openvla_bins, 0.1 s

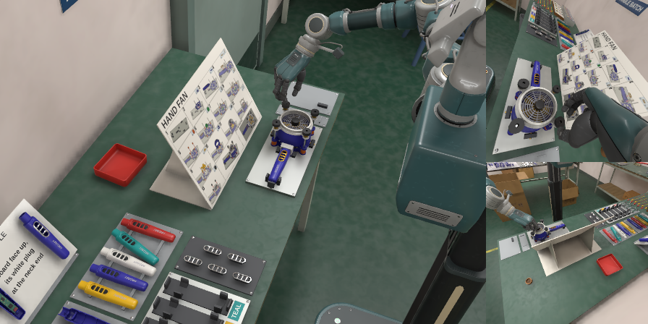R 140 -202 1705, -5 70 72, -78 42 -46, 30, tips 15 25 124, 24 69 125, 7 69 125, -10 40 66, -22 39 59. Base. Camera 1963, 5 -69 -72

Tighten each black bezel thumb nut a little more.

126 128 129 128 121 121 79 128 128 128 128 128 128 128 128 128 128 128 128 128 128 128 128 128 128
